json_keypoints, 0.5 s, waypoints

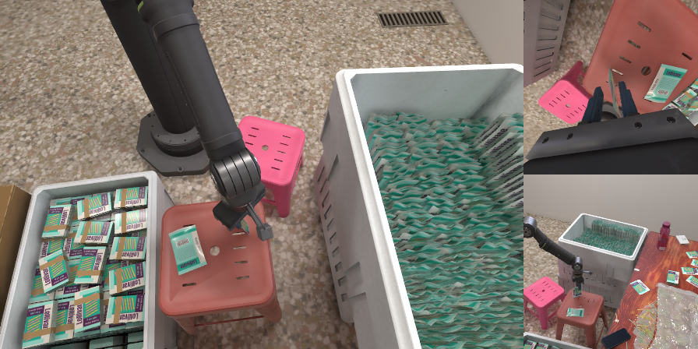R 665 -251 549, 0 0 -100, 0 -100 0, 30. Camera 849 -395 1193, -31 36 -88, 75 66 0
{"arm": {"points": [664.7, -250.7, 669.2, 664.5, -225.7, 549.3, 664.5, -275.4, 549.2]}}

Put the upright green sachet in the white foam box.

{"arm": {"points": [664.7, -250.6, 673.2, 664.5, -237.6, 553.3, 664.5, -263.4, 553.2]}}
